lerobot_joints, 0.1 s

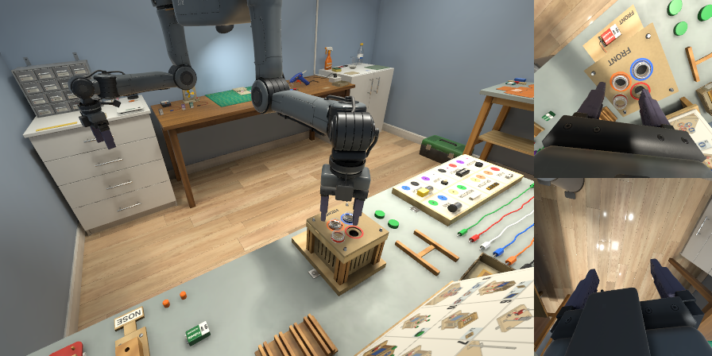R joints -5 -2 12 105 -5 -99 -8, 392 -314 173, 0 0 -100, 0 -100 0, 94. L joints 7 1 75 93 -44 -99 -5, 228 597 162, 0 0 -100, -44 90 0, 60. Torso joints 653. Base. Camera 663 776 565, -62 -57 -54, -65 76 -5
{"right_j1.pos": -5.4, "right_j2.pos": -2.0, "right_j3.pos": 12.4, "right_j4.pos": 104.8, "right_j5.pos": -4.8, "right_j6.pos": -99.1, "right_j7.pos": -7.8, "right_grip.pos": 100, "left_j1.pos": 6.5, "left_j2.pos": 1.2, "left_j3.pos": 74.8, "left_j4.pos": 93.1, "left_j5.pos": -43.7, "left_j6.pos": -98.6, "left_j7.pos": -4.8, "left_grip.pos": 64, "t1.pos": 653.3, "forward.pos": 0.0, "left.pos": 0.0, "turn_left.pos": 0.0}

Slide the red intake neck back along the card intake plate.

{"right_j1.pos": -5.4, "right_j2.pos": -2.0, "right_j3.pos": 12.4, "right_j4.pos": 104.8, "right_j5.pos": -4.8, "right_j6.pos": -99.1, "right_j7.pos": -7.8, "right_grip.pos": 100, "left_j1.pos": 5.4, "left_j2.pos": 3.2, "left_j3.pos": 68.9, "left_j4.pos": 91.2, "left_j5.pos": -30.8, "left_j6.pos": -97.4, "left_j7.pos": 13.5, "left_grip.pos": 42, "t1.pos": 653.3, "forward.pos": 0.0, "left.pos": 0.0, "turn_left.pos": 0.0}
